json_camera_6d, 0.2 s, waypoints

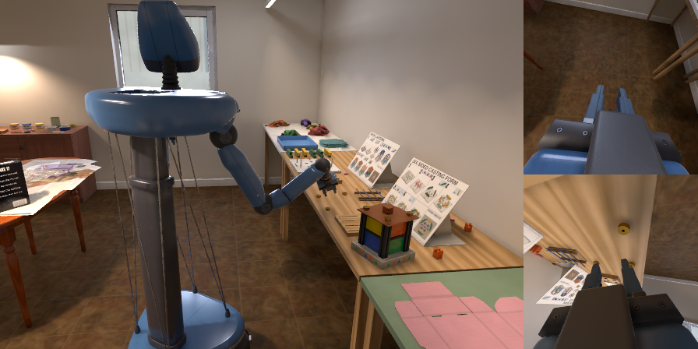R 344 87 1726, 30 56 77, -94 32 14, 38. L -552 -197 2071, -3 38 93, 100 0 3, 26. Base. Camera 1523, 1 -95 -31
{"right": {"position": [0.344, 0.087, 1.726], "rotation": [0.172, 0.765, -0.620, -0.938, 0.320, 0.135], "gripper": 0.038}, "left": {"position": [-0.552, -0.197, 2.071], "rotation": [-0.016, -0.926, 0.377, 0.999, -0.004, 0.032], "gripper": 0.026}, "base": [0.000, 0.000, 0.000]}

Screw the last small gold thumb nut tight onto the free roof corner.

{"right": {"position": [0.346, 0.097, 1.730], "rotation": [0.538, 0.498, -0.680, -0.802, 0.551, -0.231], "gripper": 0.042}, "left": {"position": [-0.552, -0.197, 2.071], "rotation": [-0.016, -0.926, 0.377, 0.999, -0.004, 0.032], "gripper": 0.026}, "base": [0.000, 0.000, 0.000]}
